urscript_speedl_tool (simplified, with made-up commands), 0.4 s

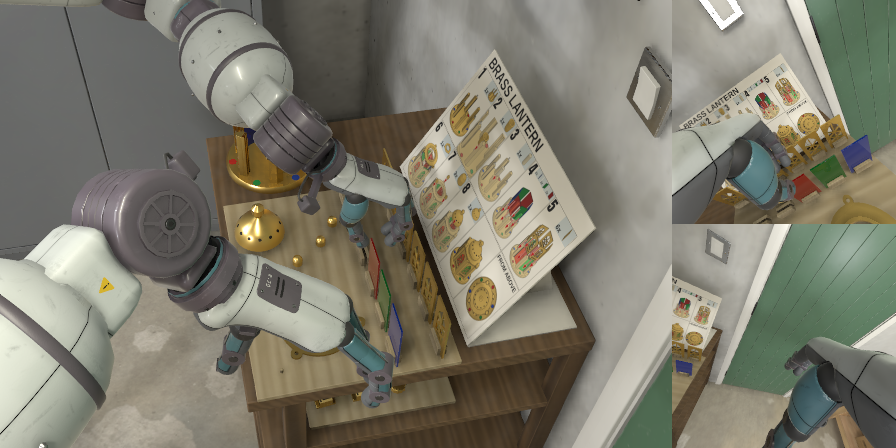R -22 681 405, 0 100 -1, 99 0 -13, 119, tips 21 -14 152, 30 130 154, 6 130 155. L 82 959 814, 4 100 1, -98 4 -21, 23, tips 22 -36 153, 30 -79 154, 6 -80 155. Base. Camera 1109, 1 75 66, 100 -2 0

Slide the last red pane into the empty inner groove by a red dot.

right: speedl(in_tool([0.000, 0.000, 0.000, 0.00, 0.00, 0.00]), a=5)
right: rq_move(0)
right: set_thumb([0.000, 0.000, 0.000])
right: set_index([0.000, 0.000, 0.000])
right: set_middle([0.000, 0.000, 0.000])
left: speedl(in_tool([0.002, -0.001, 0.070, -0.01, 0.02, -0.02]), a=5)
left: rq_move(206)
left: set_thumb([0.000, 0.000, 0.000])
left: set_index([0.000, 0.000, 0.000])
left: set_middle([0.000, 0.000, 0.000])
set_base([0.000, 0.000, 0.000])
